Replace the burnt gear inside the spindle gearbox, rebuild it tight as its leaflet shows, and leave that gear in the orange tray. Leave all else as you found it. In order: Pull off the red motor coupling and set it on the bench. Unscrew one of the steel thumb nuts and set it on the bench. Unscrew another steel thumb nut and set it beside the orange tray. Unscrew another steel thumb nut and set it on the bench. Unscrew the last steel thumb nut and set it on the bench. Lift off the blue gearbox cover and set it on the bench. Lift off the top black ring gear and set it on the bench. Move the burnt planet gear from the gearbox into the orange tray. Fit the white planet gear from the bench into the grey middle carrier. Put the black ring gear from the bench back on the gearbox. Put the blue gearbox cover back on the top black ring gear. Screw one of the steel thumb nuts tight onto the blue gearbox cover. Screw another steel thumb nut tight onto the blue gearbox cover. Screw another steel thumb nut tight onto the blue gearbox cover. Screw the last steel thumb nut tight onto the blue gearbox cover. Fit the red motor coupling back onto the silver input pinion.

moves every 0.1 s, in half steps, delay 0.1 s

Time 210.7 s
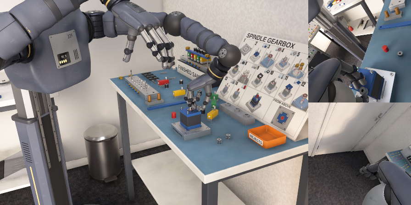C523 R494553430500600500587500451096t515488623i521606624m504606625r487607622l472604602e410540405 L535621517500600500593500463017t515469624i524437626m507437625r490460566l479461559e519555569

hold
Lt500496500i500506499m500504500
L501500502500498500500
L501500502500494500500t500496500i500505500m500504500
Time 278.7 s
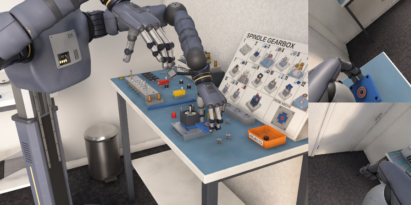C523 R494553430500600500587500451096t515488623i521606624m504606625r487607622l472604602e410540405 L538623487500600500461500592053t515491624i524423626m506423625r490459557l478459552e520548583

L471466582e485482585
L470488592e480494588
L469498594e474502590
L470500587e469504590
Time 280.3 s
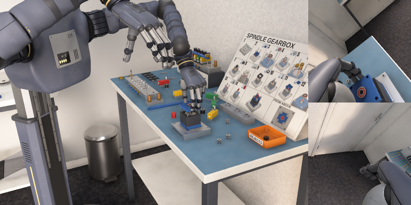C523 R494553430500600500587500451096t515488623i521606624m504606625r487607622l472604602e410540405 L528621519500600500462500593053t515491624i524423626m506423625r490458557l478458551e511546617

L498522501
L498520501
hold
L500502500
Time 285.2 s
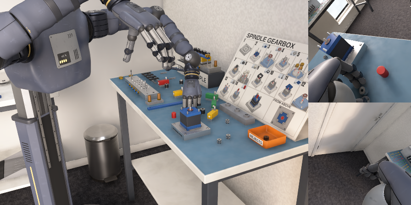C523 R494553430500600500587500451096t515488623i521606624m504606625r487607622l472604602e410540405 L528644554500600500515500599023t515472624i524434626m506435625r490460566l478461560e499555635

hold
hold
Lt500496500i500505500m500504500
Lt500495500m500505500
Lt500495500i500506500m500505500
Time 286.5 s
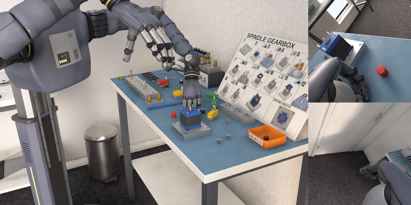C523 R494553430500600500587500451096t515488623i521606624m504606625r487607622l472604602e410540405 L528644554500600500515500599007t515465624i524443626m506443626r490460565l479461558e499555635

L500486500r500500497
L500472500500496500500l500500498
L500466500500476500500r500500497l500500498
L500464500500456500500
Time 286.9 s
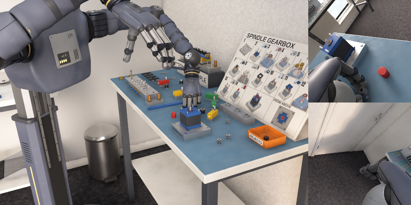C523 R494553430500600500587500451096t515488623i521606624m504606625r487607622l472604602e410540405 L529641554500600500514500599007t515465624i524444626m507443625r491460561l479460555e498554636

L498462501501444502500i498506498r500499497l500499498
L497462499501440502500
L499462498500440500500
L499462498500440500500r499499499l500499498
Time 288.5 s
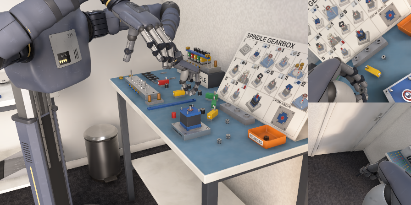C523 R494553430500600500587500451096t515488623i521606624m504606625r487607622l472604602e410540405 L530615538500600499411500455007t515465624i524443626m507443625r490458556l478459551e516549605

L501504453501426502500e513464391
L500506465501442502500e503466417
L500508479500464500500e500480452
L500506493
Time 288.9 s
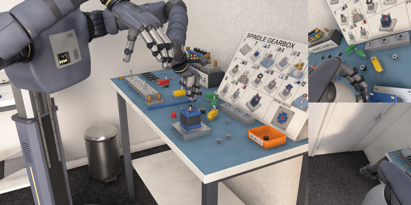C523 R494553430500600500587500451096t515488623i521606624m504606625r487607622l472604602e410540405 L530617528500600500449500414007t515465624i524443626m507443625r490458556l478459551e520543581

L501506502
hold
hold
hold
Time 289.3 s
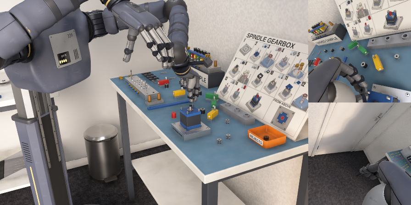C523 R494553431500600500587500451096t515488623i521606624m504606625r487607622l472604602e410540405 L530618527500600500455500411007t515465624i524443626m507443625r490458556l478459551e520543579

L500508500
L500516500
L501518502
L501514502
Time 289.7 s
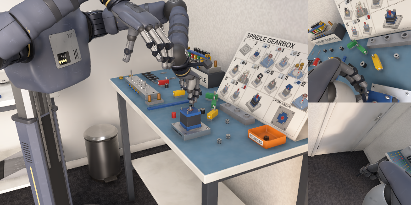C523 R494553430500600500587500451096t515488623i521606624m504606625r487607622l472604602e410540405 L530619527500600500454500411007t515465624i524443626m507443625r490458556l478459551e520544578

L500510500
hold
hold
hold
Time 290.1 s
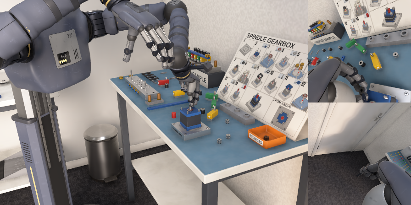C523 R494553430500600500587500451096t515488623i521606624m504606625r487607622l472604602e410540405 L530621527500600500454500411007t515465624i524443626m507443625r490458556l478459551e520545578

L498500501500516500500
L498500501500536500500
L500500500500566500500
L498500501500592500500e494474550
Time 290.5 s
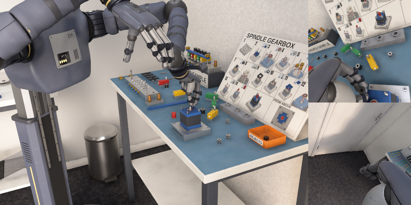C523 R494553430500600500587500451096t515488623i521606624m504606625r487607622l472604602e410540405 L530621527500600500438500422007t516465624i524443626m507443625r490458556l478459551e520544580

L498502501500604500500
L498502501500606500500
L498502501498608501500
L498500501499608503500e471512612
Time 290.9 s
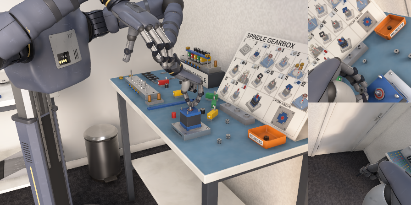C523 R494553430500600500587500451096t515488623i521606624m504606625r487607622l472604602e410540405 L530621527500600500401500489007t516465624i524443626m507443625r490458556l478459551e518540595

L498500501500608500500
L498502501498604501500
L498502501498590501500e469492562
L498502501498576501500
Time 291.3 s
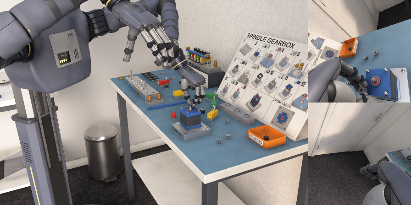C523 R494553431500600500587500451096t515488623i521606624m504606625r487607622l472604602e410540405 L530621528500600501423499564007t516465624i524443626m507443625r490458556l478459551e511542616

L498502501498570501500
L498500501498560501500
L500500500498550501500
L500500500501544502500e503500494
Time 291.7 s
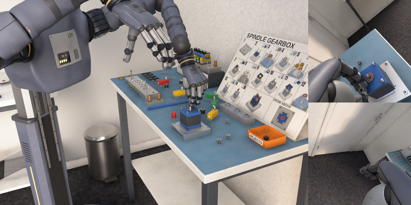C523 R494553430500600500587500451096t515488623i521606624m504606625r487607622l472604602e410540405 L530622528500600500463500593007t516465624i524443626m507443625r490458556l478459551e508537621

L500500500500544500500t500491497m499504498r500499500
L500500500500548500500e504546507
L501500502500558500500t500489497
L501502502500566500500m500504499
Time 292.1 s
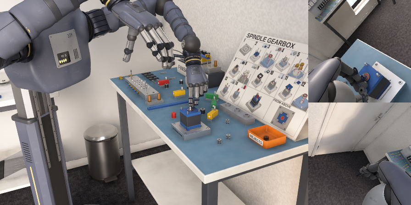C523 R494553430500600500587500451096t515488623i521606624m504606625r487607622l472604602e410540405 L530621528500600501498499600007t515465624i524444626m506443625r490457556l478459551e508541621

L502500499500574500500
L502500499500588500500i499507497
L502502499498602501500e531520431
L500502500498608501500
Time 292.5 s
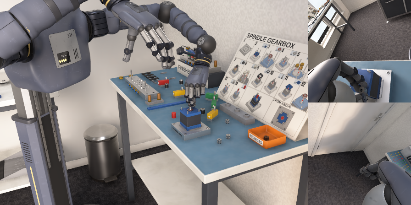C523 R494553430500600500587500451096t515488623i521606624m504606625r487607622l472604602e410540405 L531621528500600500557500582006t515465624i524444625m506443625r490457556l478459551e513549614

L500500500500608500500e531508403
L499502498502608499500
L499500498501608497500e517500407
L499500498502608499500
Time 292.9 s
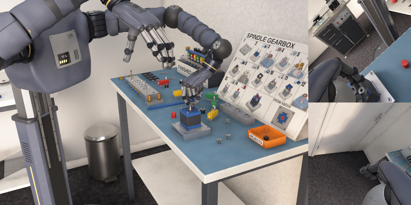C523 R494553430500600500587500451096t515488623i521606624m504606625r487607622l472604602e410540405 L531622528500600499599501515006t515465624i524444625m506443625r490457556l478459551e519552595

L500500500502608499500e507494417
L499500498501608497500
L499500498501602497500e499484447
L500500500502576496500
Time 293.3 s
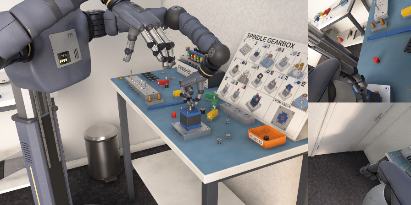C523 R494553430500600500587500451096t515488623i521606624m504606625r487607622l472604602e410540405 L530622527499600499579500438006t516465624i524444625m506444625r490457556l478459551e520551579

L500500500502546496500
L500500500502522499500
hold
hold
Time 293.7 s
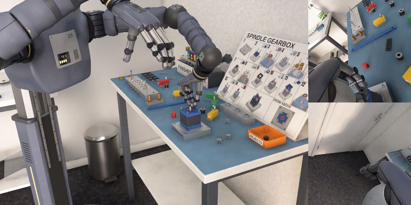C523 R494553430500600500587500451096t515488623i521606624m504606625r487607622l472604602e410540405 L530621527499600500557501417006t516465624i524444625m506444625r490457556l478459551e520549574

Li498506498
L500498500499498498500t500495498i499503499m500502499
L500498500499494498500t500501500i501500500m500499500
L500496500499482498500t500502500i500499500m500498500
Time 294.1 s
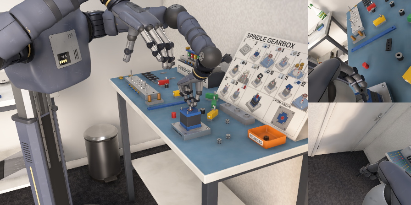C523 R494553430500600500587500451096t515488623i521606624m504606625r487607622l472604602e410540405 L531621527499600500558500418007t516466624i524443625m506443625r490457556l478459551e520549574

L500494500502466499500t500503500i500497500m500497500
L500494500502434499500t500504500i500496500m500496500e500502521
L500496500500406500500t500502500m500497500
L501498502499396498500i500497500m500498500e500510560
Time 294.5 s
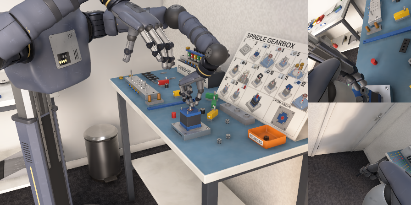C523 R494553430500600500587500451096t515488623i521606624m504606625r487607622l472604602e410540405 L530620527500600501584500446015t516470624i525439626m506439625r490457556l478459551e520549577

L502500503500394500500m500499500r500500503l501502503e494502573
L502500503498392501500i499499500m500499500r500501504l500502505
L499500503499392498500t499500500r500504505l500501504e483500598
L499498503499392498500r500502505l500500502
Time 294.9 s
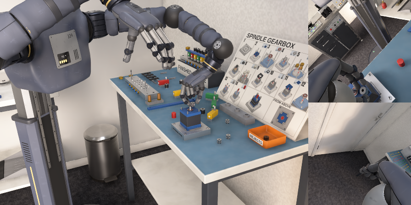C523 R494553430500600500587500451096t515488623i521606624m504606625r487607622l472604602e410540405 L531621528500600501597500524017t516470624i524437626m506438625r490458560l478461554e519551592

L498498501497392499500r500500504l500500502e470490599
L498500501497392499500r500499503
L498498501500396500500r500500502l500500502e465480578
L498498501500410500500
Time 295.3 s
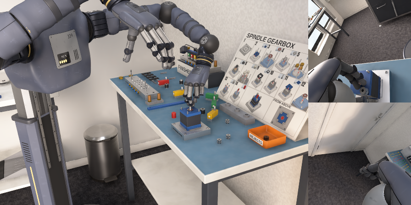C523 R494553431500600500587500451096t515488623i521606624m504606625r487607622l472604602e410540405 L531621528500600501549499587017t515470624i524437626m506437625r490459565l478461557e514549612

L500500500499426498500r500501501l500500502e477468539
L499500498499432498500
L497498499499438498500l501500501
L496500500498446501500
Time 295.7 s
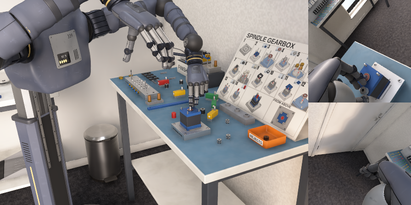C523 R494553430500600500587500451096t515488623i521606624m504606625r487607622l472604602e410540405 L531620528500600501494499600017t515470624i524437626m506437625r490460566l478461559e509542621

L497500499498448501500e494502510
L499500498500448500500e496528514
L500500500502440499500e500540512
L501500502502430499500e504550500
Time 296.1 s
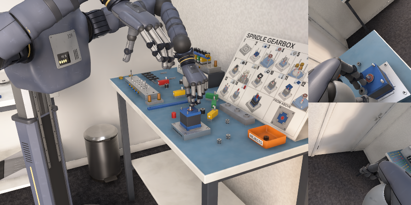C523 R494553430500600500587500451096t515488623i521606624m504606625r487607622l472604602e410540405 L530620528499600501455499589017t515470624i524437626m506437625r490460566l479460559e507542623

L503498501499422498500e510552489
L502500499499410498500
L501500497500398500500
L500500496502394499500
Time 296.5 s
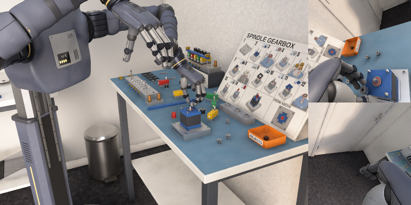C523 R494553431500600500587500451096t515488623i521606624m504606625r487607622l472604602e410540405 L530620528499600500411500545017t515470624i524437626m506437625r490460566l479460559e510552620

L501500497503392501500e541504392
L499502498503392501500
L500500500502392499500e525506400
L498504501503394501500e519484401
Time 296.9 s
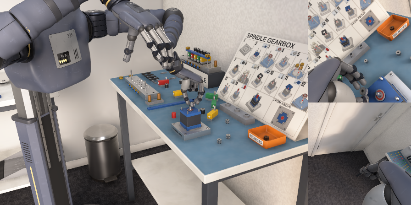C523 R494553430500600500587500451096t515488623i521606624m504606625r487607622l472604602e410540405 L530620527500600499406499465017t515470624i524437626m506437625r490460566l479460559e518555600

Re500498500 L499504498504396502500e510460406
L499502498503418501500e504460428
L500502500503448501500e500470456
L501500502501474502500
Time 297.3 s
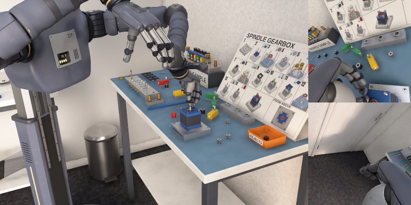C523 R494553430500600500587500451096t515488623i521606624m504606625r487607622l472604602e410540405 L530621527501600500449500414017t515470624i524437626m506437625r490460566l479460559e520549582

hold
hold
hold
L499500498500502500500t500496500i500504500m500504500
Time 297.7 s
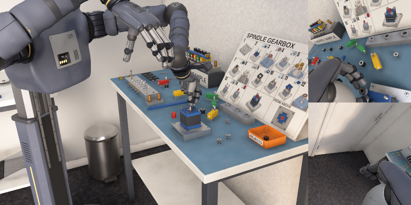C523 R494553431500600500587500451096t515488623i521606624m504606625r487607622l472604602e410540405 L530621528500600500455500411017t515470624i524437626m506437625r490460566l479460559e520547579

L499500498500506500500t500495500i500506500m500505500
L500500500500516500500t500495500i500506500m500505500
L499500503500528500500t500495500i500502500m500501500
L498500501500560500500t500496499i499502499m500502499
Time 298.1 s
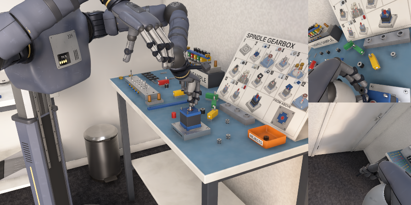C523 R494553430500600500587500451096t515488623i521606624m504606625r487607622l472604602e410540405 L530621527500600500447500415010t515467625i524442626m506441626r490460566l479460559e520547580

L500500500500592500500t501492497i499504498m500503498r500499498l500500499e495476551
L499500503500606500500t501488495i499507497m500505497r500500497l500500497
L499500503500608500500t500489496i499506498e485480585
L501500502498606501500m500505498r500500497l501500498
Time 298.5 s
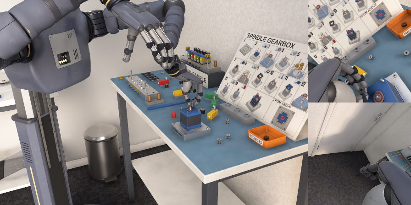C523 R494553430500600500587500451096t515488623i521606624m504606625r487607622l472604602e410540405 L530622527500600501405500468007t516464624i524443625m506443625r490460564l479460557e519543591

L500498500498606501500r500500497l501499498e471492601
L498498501497608499500r500500497l500499498
L500498500497606499500e461494588
L500500500498592501500t499490497r500500497l500500498
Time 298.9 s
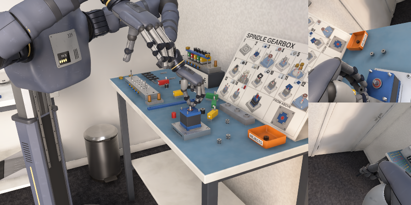C523 R494553431500600500587500451096t515488623i521606624m504606625r487607622l472604602e410540405 L530622528500600501412499548007t516464624i524443625m506442625r491460560l479459554e513541612

L500500500498576501500e479474528
L500500500498568501500r499499498l500499498
L500498500500558500500
L500498500500548500500
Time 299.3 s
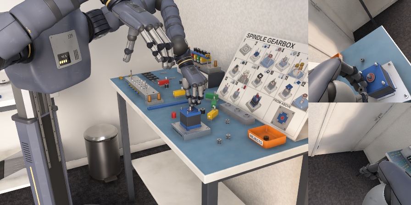C523 R494553430500600500587500451096t515488623i521606624m504606625r487607622l472604602e410540405 L530622528500600501453499588007t515464624i524443625m506442625r490460558l479459552e508536619

L500498500500544500500t499492498i499504499m500504499r500499499l500499499e501492495
L502498499499542498500t499493498m500503499e502524511
L500500500500542500500r500498499l500500499e503548517
L500500500500552500500e506562510
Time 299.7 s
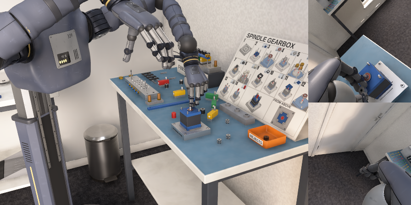C523 R494553430500600500587500451096t515488623i521606624m504606625r487607622l472604602e410540405 L530621528500600501484499599007t515465624i524443625m506443625r490459557l478458551e508535619

L503500501500564500500
L500500500498570501500t499491497
L499500498498582501500t499490497i499505498m500504498
L502500499500598500500t499489496i499505498
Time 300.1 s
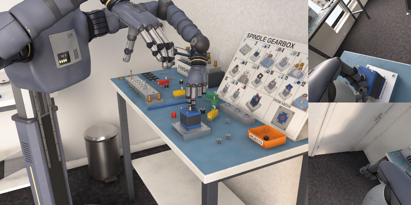C523 R494553430500600500587500451096t515488623i521606624m504606625r487607622l472604602e410540405 L530622528500600500532500595007t515465624i524443626m506442625r490457556l478458551e510546618

L501500497500606500500e536514414
L499500498500608500500
L499498498500608500500e527504403
L499500498502608499500
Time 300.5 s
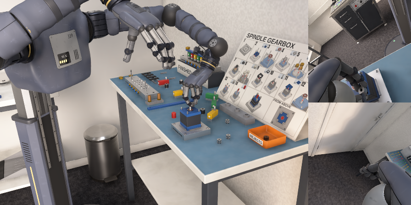C523 R494553430500600500587500451096t515488623i521606624m504606625r487607622l472604602e410540405 L531622528500600499590500543007t515465624i524443625m506443625r490457556l478458551e517551602

L499500498502610499500e513498407
L499498498502610499500
L499498498502608499500e502486427
L499500498501608497500
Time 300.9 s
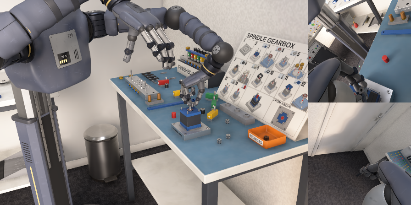C523 R494553430500600500587500451096t515488623i521606624m504606625r487607622l472604602e410540405 L531622528499600499593501463007t515465624i524443625m506443625r490457556l478458551e520551583

L499498498502588496500
L497498499502558496500
L500498500501532497500
L500498500
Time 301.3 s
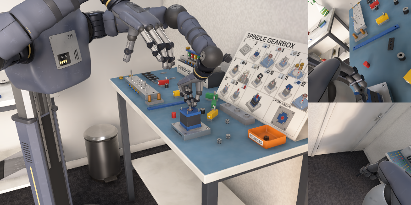C523 R494553430500600500587500451096t515488623i521606624m504606625r487607622l472604602e410540405 L530622527499600500558500419007t515465624i524443625m506443625r490457556l478458551e520549575

hold
hold
L498496501501498497500t499491497
L500496500501494497500t500496499i500502500m500502500
L500494500501482497500t500501500i500499500m500499500e500490500
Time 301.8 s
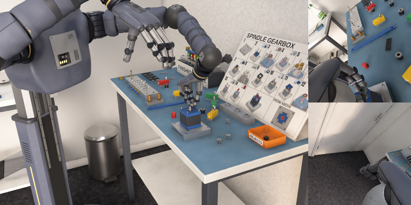C523 R494553430500600500587500451096t515488623i521606624m504606625r487607622l472604602e410540405 L530622527499600500557500418007t515465624i524443625m506443625r490457556l478458551e520549574

L500494500501464497500t500502500i500498500m500498500
L500494500501434497500t500503500i500497500m500497500
L501498502500408500500m500498500e500510544
L502498503500396500500
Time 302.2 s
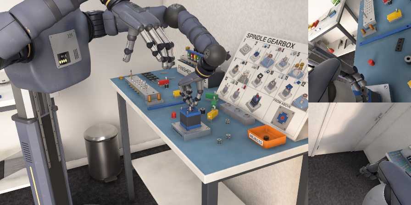C523 R494553430500600500587500451096t515488623i521606624m504606625r487607622l472604602e410540405 L530621527500600500579500438012t515467624i524440626m506440625r490457556l478458551e520549577

L502500503500394500500i500498500m500498500r500501502l500501502
L499500503500392500500r500503504l500501503e491500584
L499500503500392500500r500502506l501503504
L499498503499392498500r500501504l501501505e479496595
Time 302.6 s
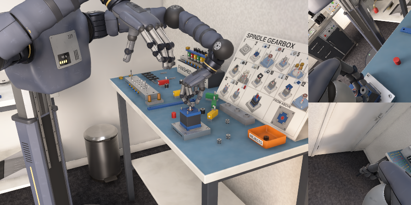C523 R494553430500600500587500451096t515488623i521606624m504606625r487607622l472604602e410540405 L531621527500600501599500514015t515468624i524438626m506438625r490459558l478459553e519550592

L499500503499392498500
L499500503499394498500r500500502l500500503e466484592
L498502501499396498500r500500502
L497500499497410499500r500500502
